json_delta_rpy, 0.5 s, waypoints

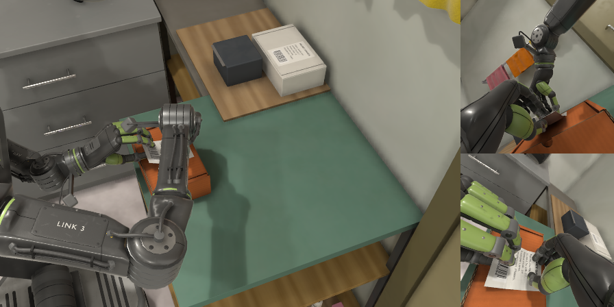R 450 9 845, 0 1 -100, 31 95 1, 22, tips 16 30 123, 21 67 125, 4 67 124, -12 70 122, -27 72 109. L 369 4 871, 88 -1 -47, -47 -4 -88, 22, tips 15 -28 125, 21 -65 125, 4 -65 125, -12 -66 121, -28 -68 110. Base. Camera 295 -752 1728, 22 60 -77, 93 -37 -1

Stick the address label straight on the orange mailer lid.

{"right": {"position": {"x": -1.2, "y": -2.8, "z": -9.7}, "rotation": {"roll": -0.7, "pitch": 0.4, "yaw": 0.0}, "grip": 0.30, "thumb": {"thumb_x": -0.1, "thumb_y": -4.0, "thumb_z": 1.0}, "index": {"index_x": -0.1, "index_y": 1.9, "index_z": 0.6}, "middle": {"middle_x": -0.1, "middle_y": 1.7, "middle_z": 0.9}, "little": {"little_x": -0.1, "little_y": 0.2, "little_z": 0.0}}, "left": {"position": {"x": -7.0, "y": -0.2, "z": -0.8}, "rotation": {"roll": 0.0, "pitch": 0.1, "yaw": 0.1}, "thumb": {"thumb_x": -0.6, "thumb_y": 0.6, "thumb_z": -0.3}, "index": {"index_x": 0.0, "index_y": -0.9, "index_z": 0.6}, "ring": {"ring_x": 0.1, "ring_y": 0.4, "ring_z": 0.2}, "little": {"little_x": 0.1, "little_y": 0.0, "little_z": -0.1}}}
